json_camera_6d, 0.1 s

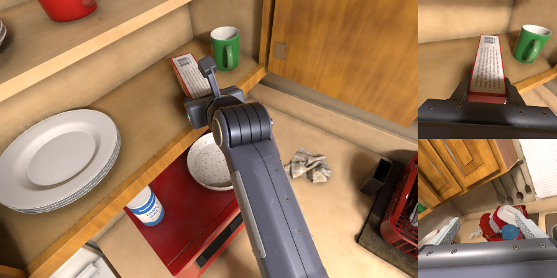R 698 382 162, 15 -73 67, 94 32 14, 110. L -14 -100 524, -28 -37 89, 93 -34 15, 59. Camera 1823, -11 -63 -77
{"right": {"position": [0.698, 0.382, 0.162], "rotation": [0.319, -0.604, -0.730, 0.937, 0.319, 0.144], "gripper": 0.110}, "left": {"position": [-0.014, -0.100, 0.524], "rotation": [-0.248, -0.863, -0.440, 0.929, -0.341, 0.146], "gripper": 0.059}}

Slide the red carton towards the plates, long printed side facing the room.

{"right": {"position": [0.698, 0.382, 0.162], "rotation": [0.319, -0.604, -0.731, 0.936, 0.319, 0.145], "gripper": 0.110}, "left": {"position": [-0.003, -0.075, 0.503], "rotation": [-0.237, -0.869, -0.435, 0.941, -0.317, 0.120], "gripper": 0.055}}
